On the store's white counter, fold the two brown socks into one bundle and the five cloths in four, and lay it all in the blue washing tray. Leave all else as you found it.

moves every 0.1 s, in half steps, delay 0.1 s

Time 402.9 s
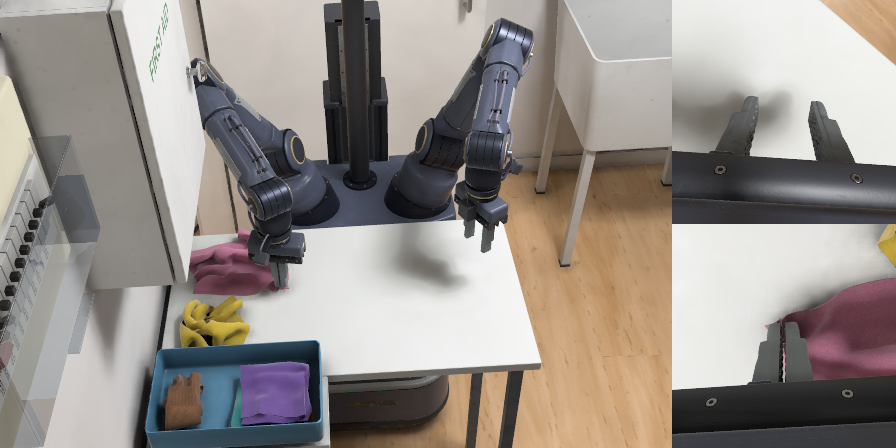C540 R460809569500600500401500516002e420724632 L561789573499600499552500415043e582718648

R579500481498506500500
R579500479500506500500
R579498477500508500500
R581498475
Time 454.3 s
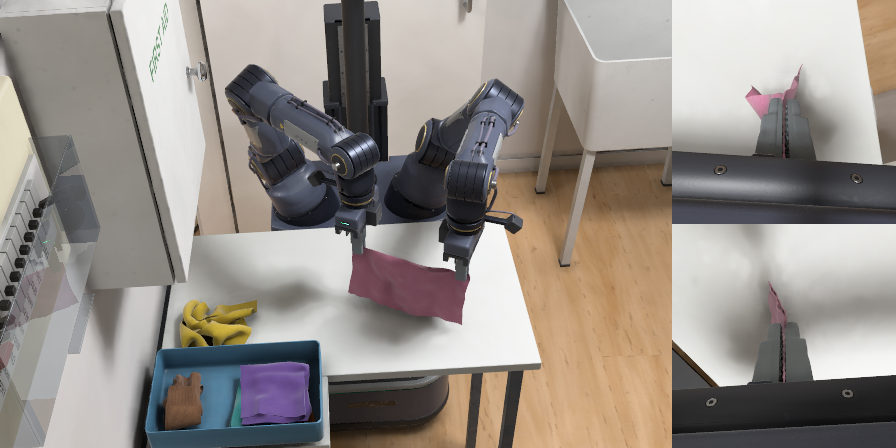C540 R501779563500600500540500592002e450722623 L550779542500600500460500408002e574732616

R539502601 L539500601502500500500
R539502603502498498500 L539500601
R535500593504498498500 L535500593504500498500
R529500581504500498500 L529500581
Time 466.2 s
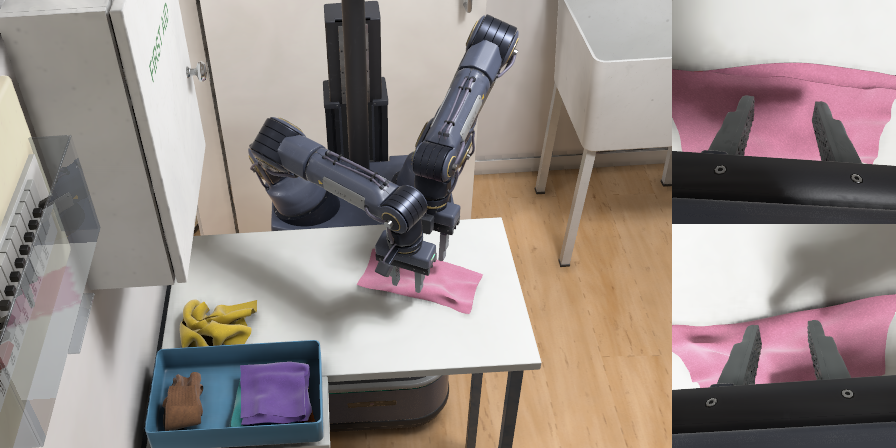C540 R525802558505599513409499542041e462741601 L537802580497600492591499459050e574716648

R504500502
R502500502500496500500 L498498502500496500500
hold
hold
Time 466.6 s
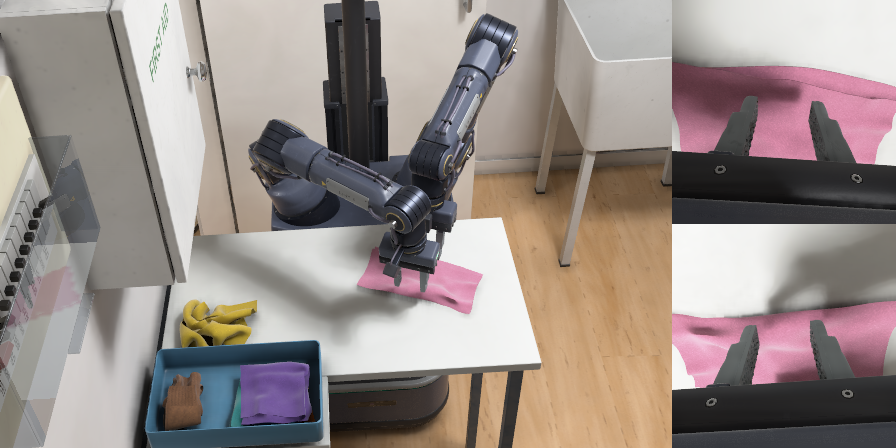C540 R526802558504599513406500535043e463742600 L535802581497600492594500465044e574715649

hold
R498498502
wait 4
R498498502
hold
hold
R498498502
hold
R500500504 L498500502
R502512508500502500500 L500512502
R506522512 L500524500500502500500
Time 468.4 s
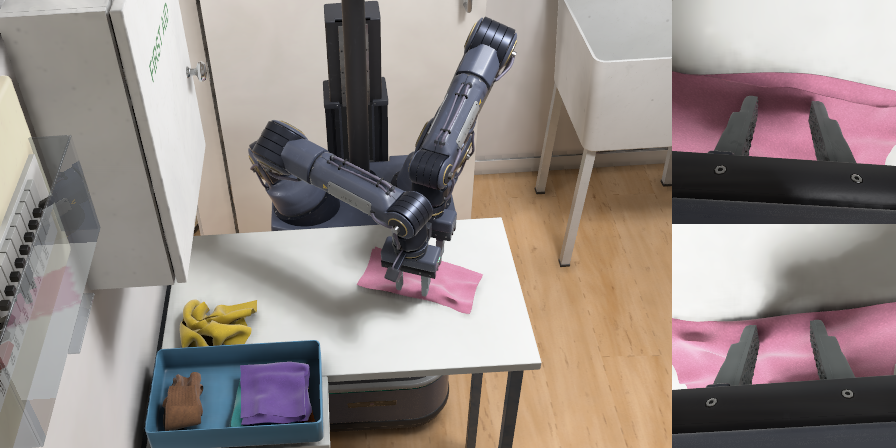C540 R527808560504599513407499536043e463742600 L536808580497600492593500464044e573716646

R498508502 L498508502
R500506502 L500506502
R500504502 L500506502
R500504502
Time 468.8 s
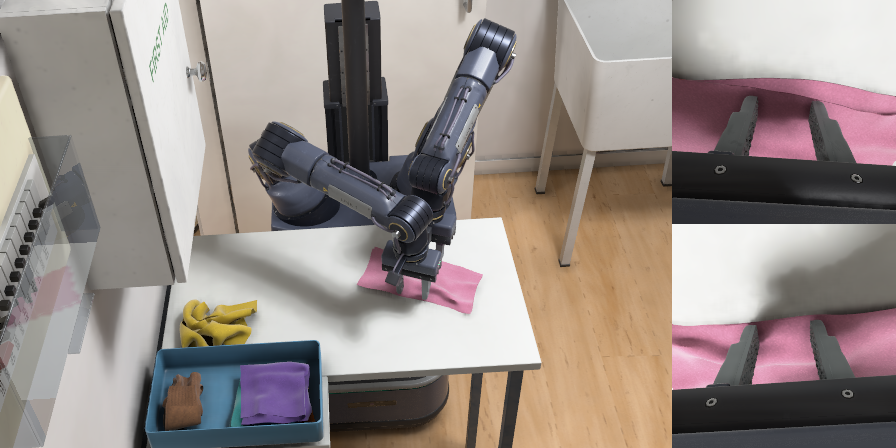C540 R527810560505599513407499536043e463743600 L536811580497600492593500464044e572716645

L500504502
hold
hold
R498500502500500500494 L500504502500500500494
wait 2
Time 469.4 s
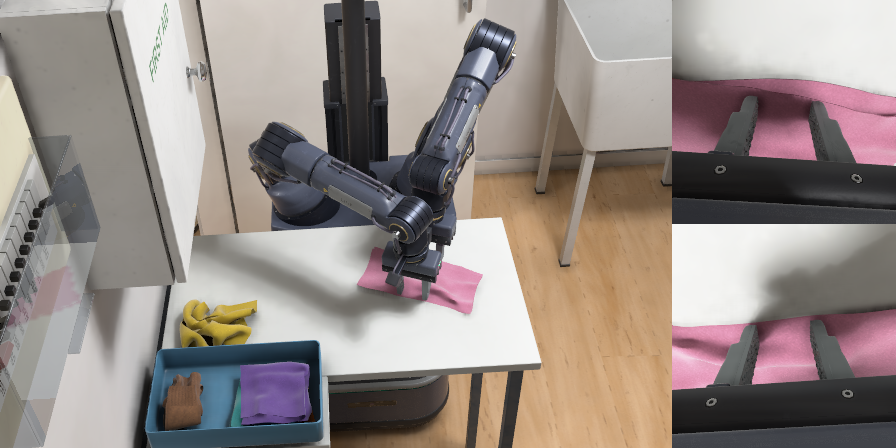C540 R527811560505599513407500536043e463743599 L536811580497600492593500464044e572716645

hold
hold
hold
R500500502500500500497 L498504502500500500496
hold
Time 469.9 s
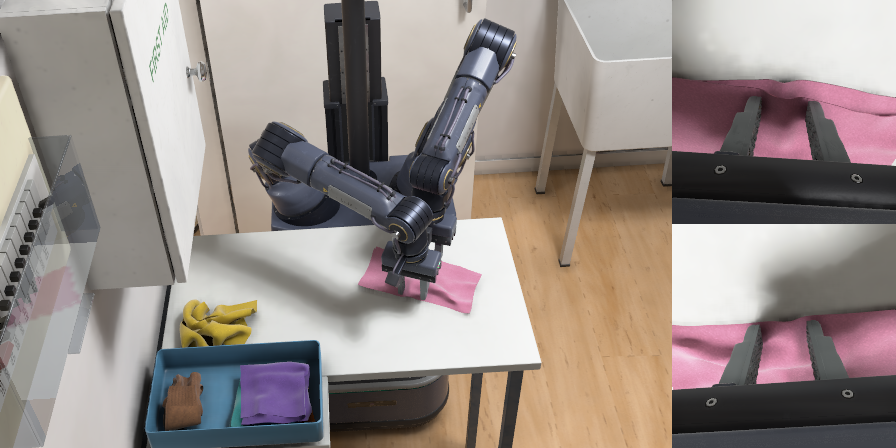C540 R527811560505599513407500536037e463743599 L536811580497600492593500464038e572716645

hold
L500504502
R500500502500500498495 L500504502500500500496
hold
hold
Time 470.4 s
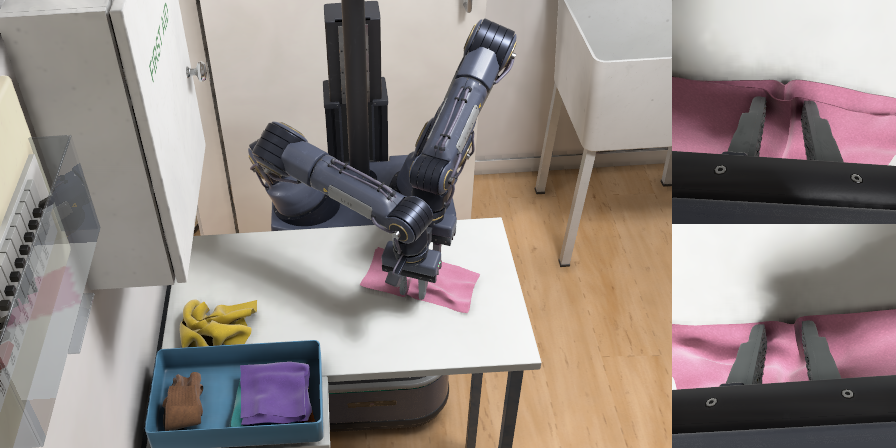C540 R527811560505599513407500536030e463743599 L536811580497600492593500464030e572716645

hold
R500500502500500500496 L500504502500500500495
hold
hold
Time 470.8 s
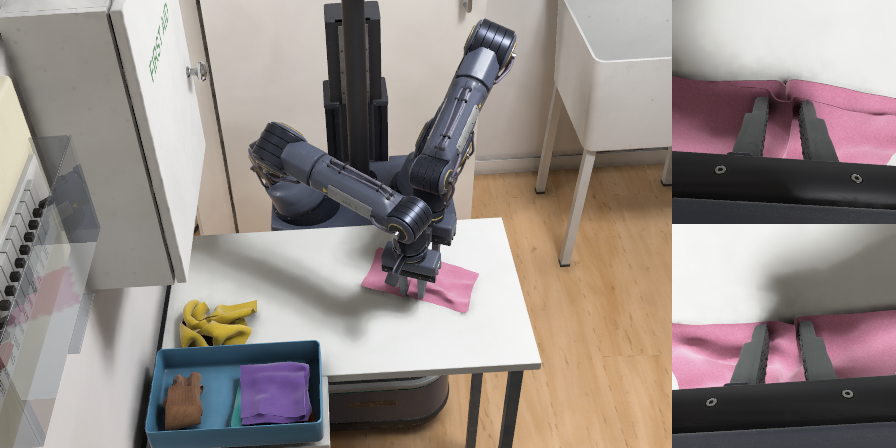C540 R527811560505599513407500536026e463743599 L536811580497600492593500464026e572716645

hold
R498500502500500500496 L498504502500502498496
hold
L500504502500500500500
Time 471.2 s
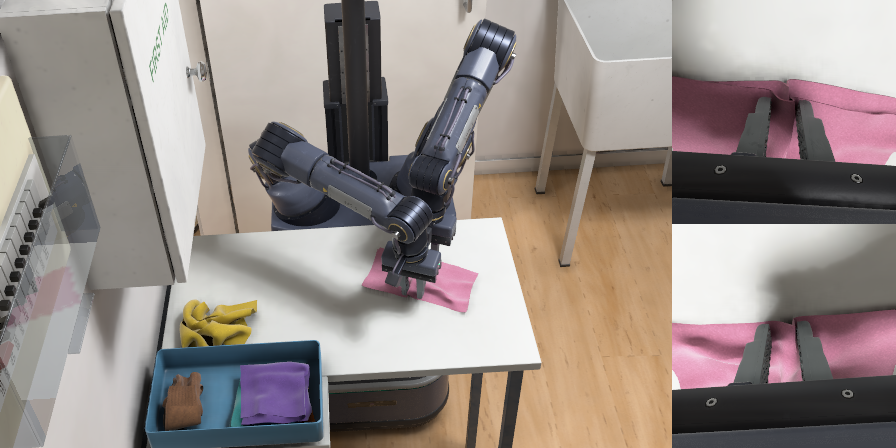C540 R527811560505599513407500536022e463743599 L535811580497600492593500463022e572716645

hold
R500500500498500500495 L500504502500500500496
hold
hold
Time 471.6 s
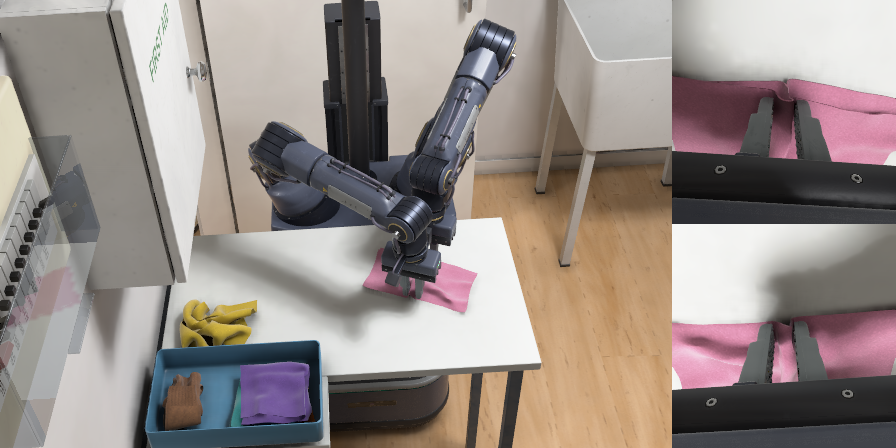C540 R527811560505599513407500536017e463743600 L535811580497600492593500463018e572716645

hold
R500500502500500500496 L500504504498500500495
hold
hold
L500504502
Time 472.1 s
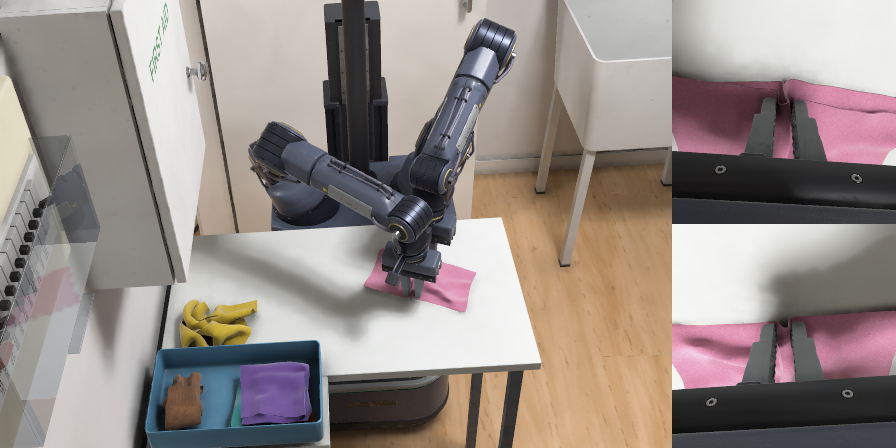C540 R527811560505599513407500536013e463743600 L535811580497600491593500463013e572716646

R498500502500500500496 L500504502502500500496
hold
hold
hold
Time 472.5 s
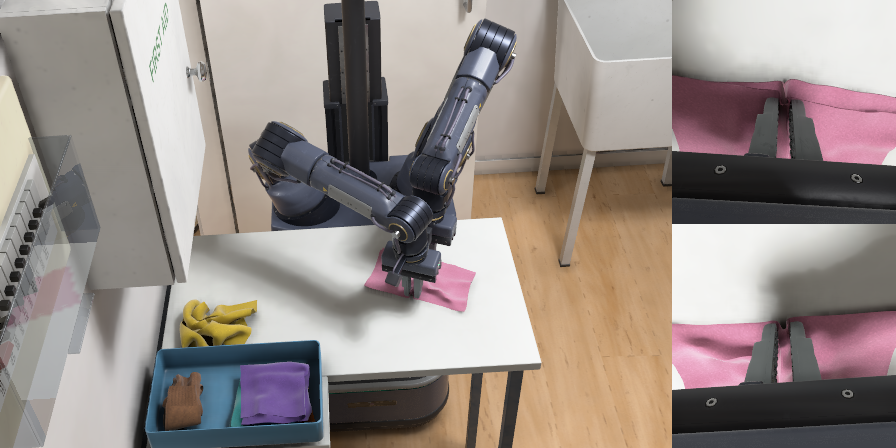C540 R527811560505599513407500536010e463743600 L536811580496600492593500464009e572716645

R500500502500500500497 L500504502500500498497
R500500502500500500497
L500504502500500500504
hold
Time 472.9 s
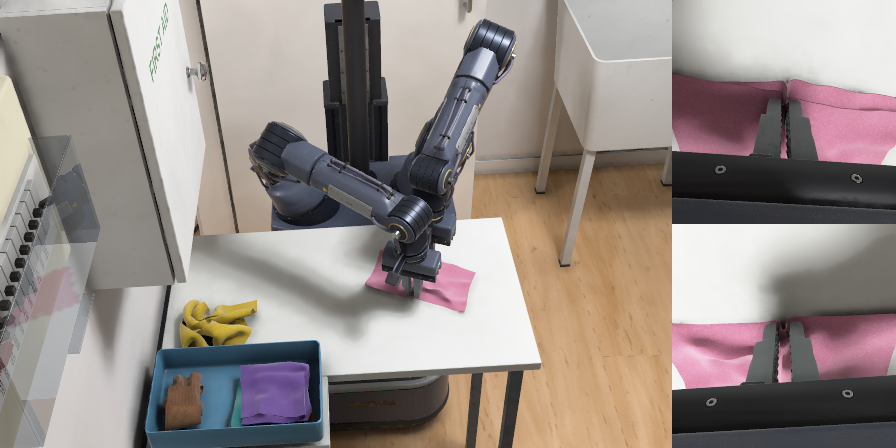C540 R527811560505599513407500536009e463743600 L535811580497600492593500464005e572716645

R500500502500500500495 L500504504500500500495
R500500500500500500495
hold
hold
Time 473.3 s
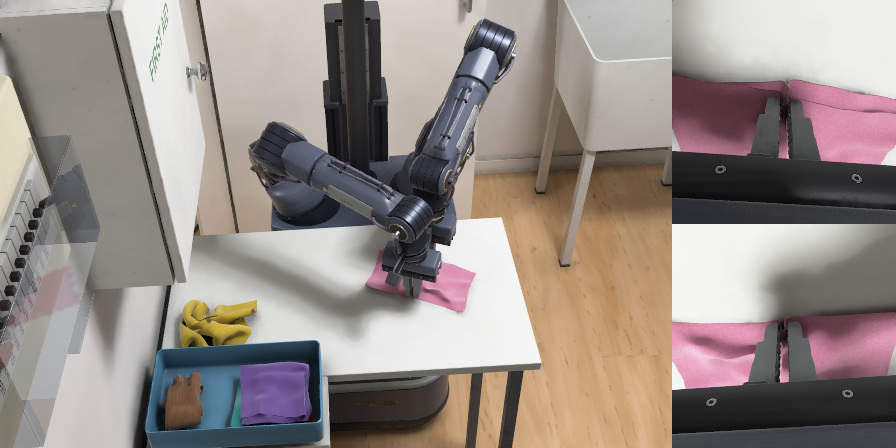C540 R528811560505599513407500536006e463743599 L535811580497600492593500464007e572716645

R498502502
hold
hold
L500504502
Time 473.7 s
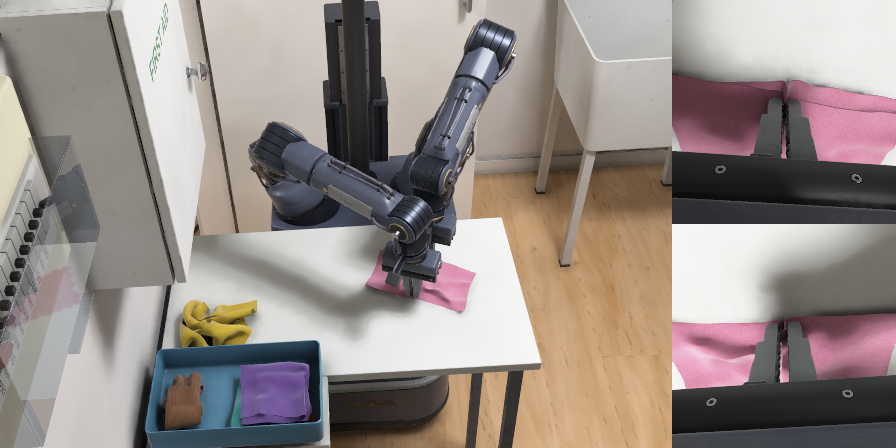C540 R528811560505599513407500536006e463743599 L535811580497600492593500464004e572716645

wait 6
R498496502 L500500502
R498492502 L500496502
R500488500 L500490504
R500484502 L498482504
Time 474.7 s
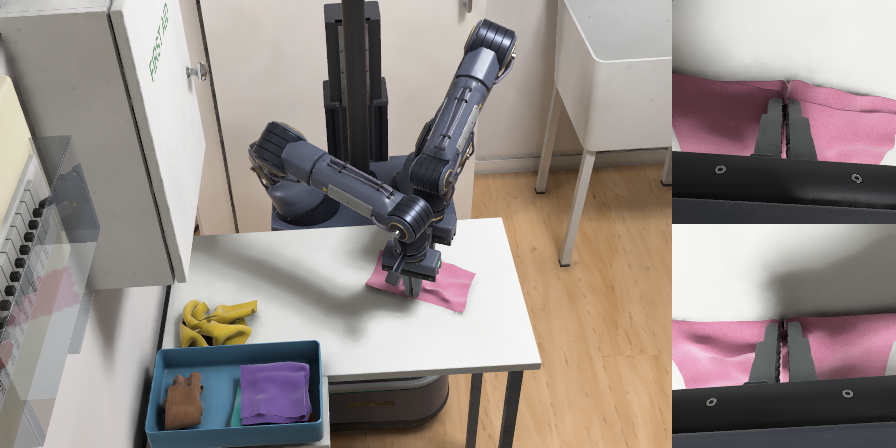C540 R527810560505599513407500536006e463743600 L536810580497600492593500464004e572716645

R498476502 L498476504
R498468502 L498470502
R500460502 L500460502
R498454500500502500500 L500452502
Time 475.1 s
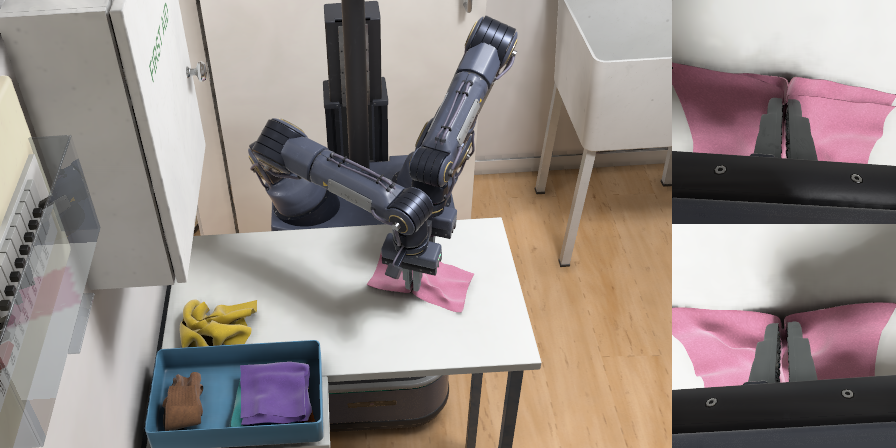C540 R527805560505599513407500536006e463741601 L535805580497600492593500464004e573716647

R494446498498506498500 L498446498498506498500
R488438496496514498500 L498440494496512498500
R480430493494522496500 L496432486496522496500
R476430491494528496500 L495430480494528496500
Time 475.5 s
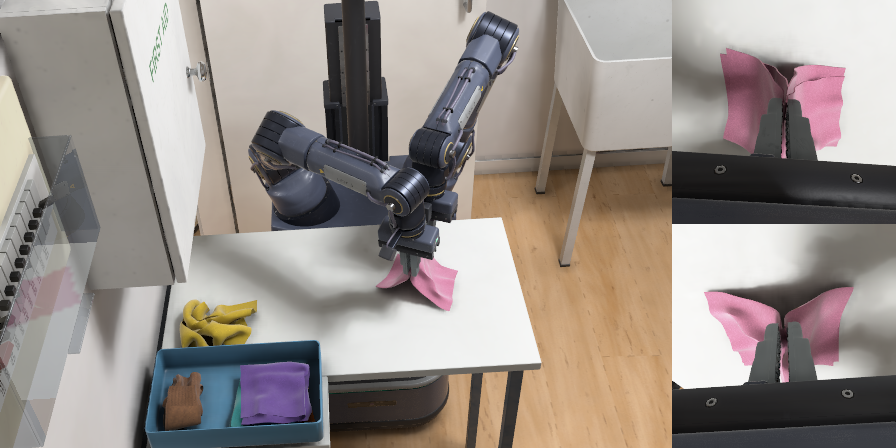C540 R526792559507599511410502543006e463738603 L535793579497599490591498458004e574715651

R472436487494532496500 L493434476494532496500
R474444487492532496500 L495444476492532494500
R474454485490532496500 L495456472490532494500
R475464483490532498500 L491466470490530496500
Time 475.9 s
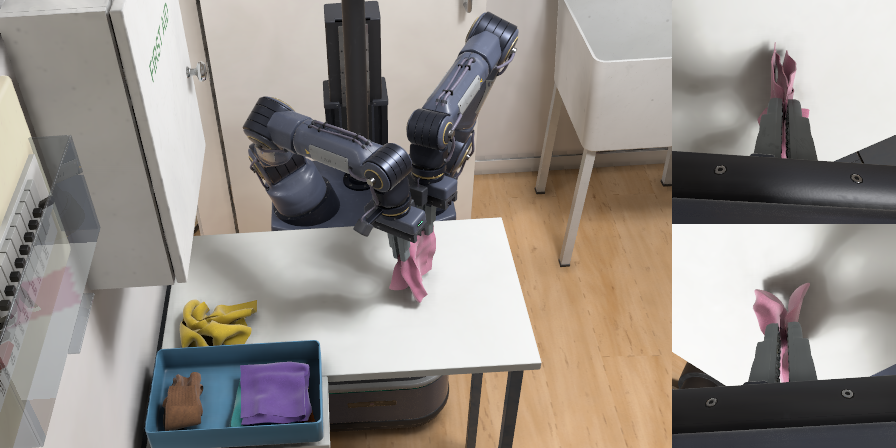C540 R521779556512599503422507562006e459733608 L534779573498599486578492438004e574715650

R473472481488532498500 L489472464488530496500
R473474479486532496500 L489474460486530494500
R473474477484532495500 L487474458484530493500
R473476475484532493500 L485476455484532493500
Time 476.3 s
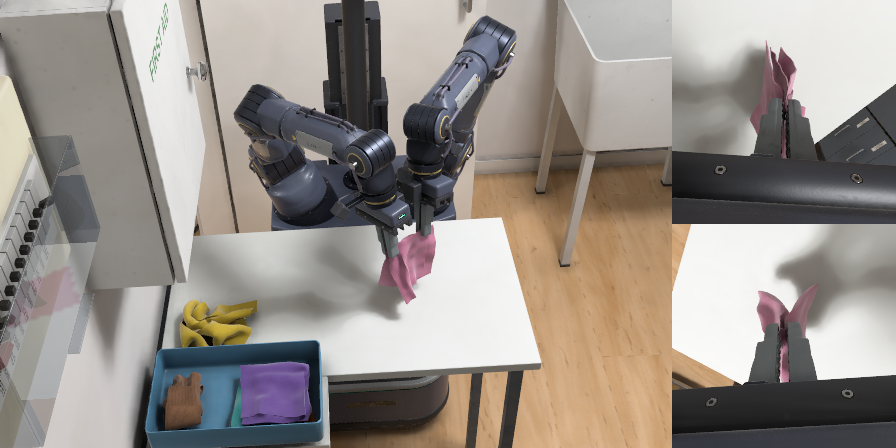C540 R515773552514599491440516578006e454729613 L532774565498597478562484423004e572716647

R475480475484532493500 L486480453484530493500
R473482475484530491500 L486482453484530493500
R477482479484528491500 L485482457484526493500
R477482479486526492500 L485482461484524493500
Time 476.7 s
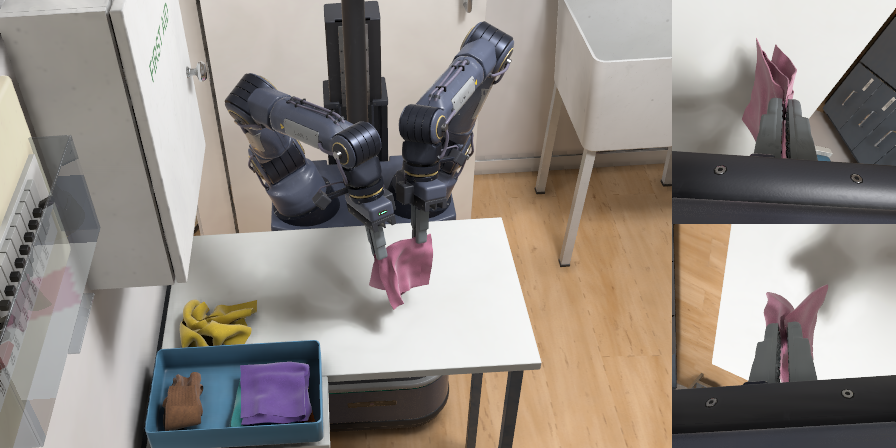C540 R510769546516596476460528587006e450725617 L529769555496595468542472414004e570716643

R481484483488522492500 L489486468486522494500
R482488485490518494500 L493488474490518494500
R490492492494510496500 L496492486494510496500
hold
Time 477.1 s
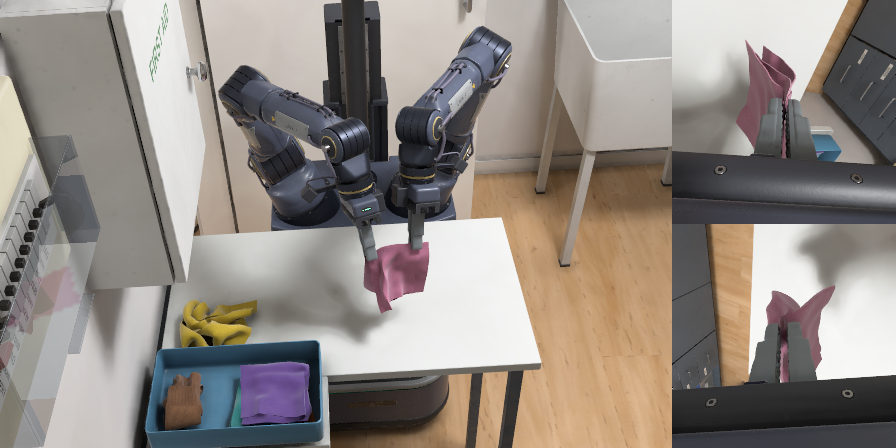C540 R506767542516593466476537590006e447723621 L527767548495592460529463411004e569717639

L500498502
hold
hold
hold
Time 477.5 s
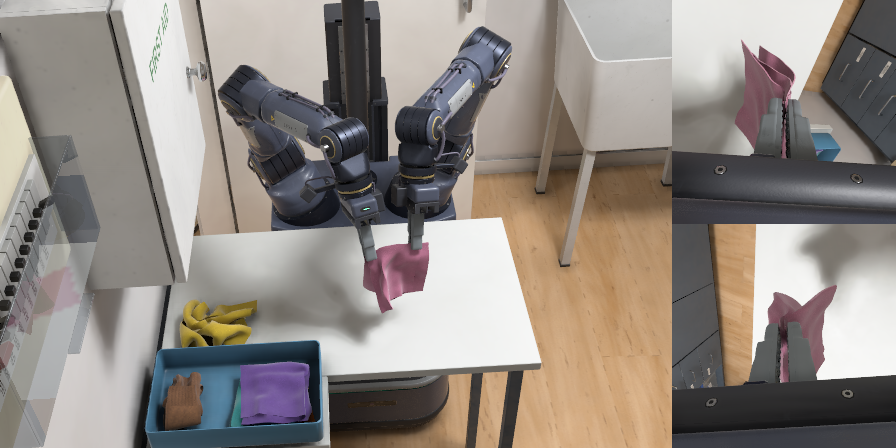C540 R506766542517592466476537590006e446723622 L527766548495592460528463412004e569717639

hold
hold
hold
hold
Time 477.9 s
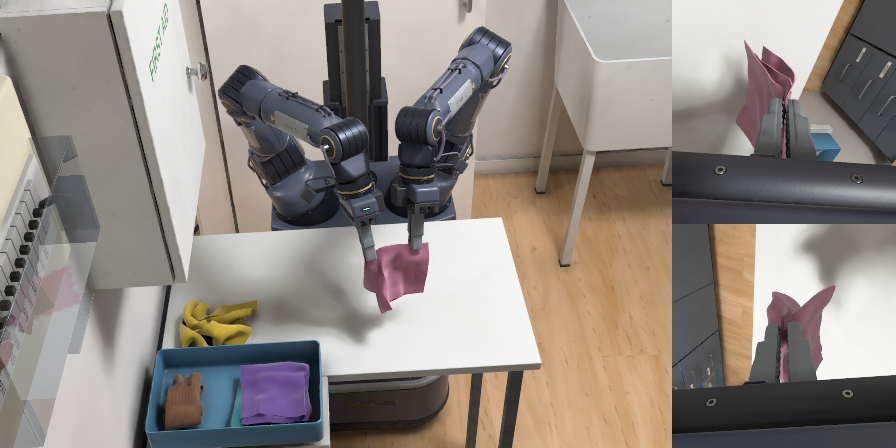C540 R506766542517593466476537590006e446723622 L527766548495592460528463412004e569717639

hold
hold
hold
hold
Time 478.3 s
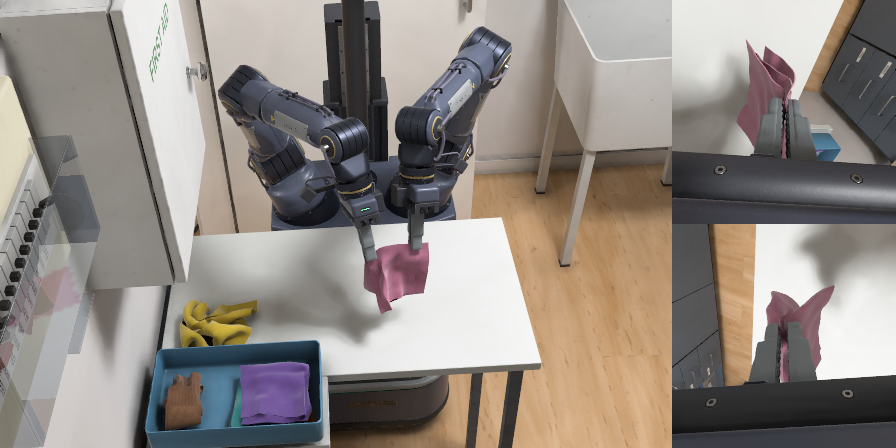C540 R506766542517593466476537590006e446723621 L527767548495592460528463412004e569717639

hold
hold
hold
hold
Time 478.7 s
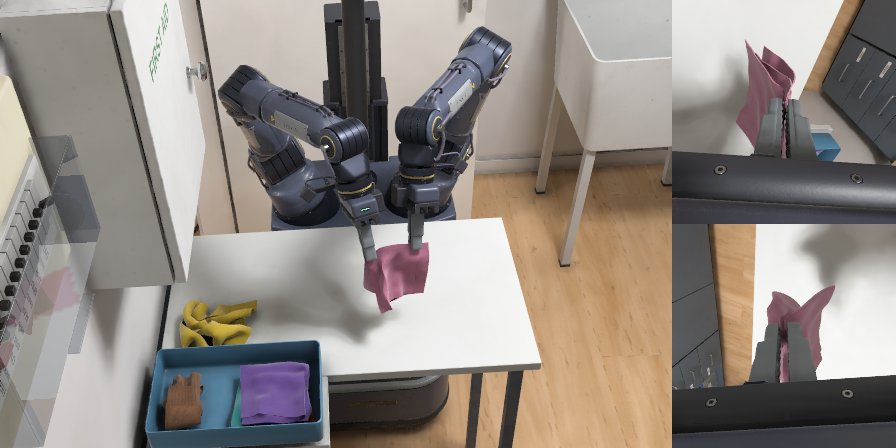C540 R506766542517593466476537590006e446723621 L527766548495592460528463412004e569717639

hold
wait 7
R478496485492506500500 L479498481490506500500
R455494466482512499500 L457494459482510499500
R440494454476514499500 L442492444478512497500
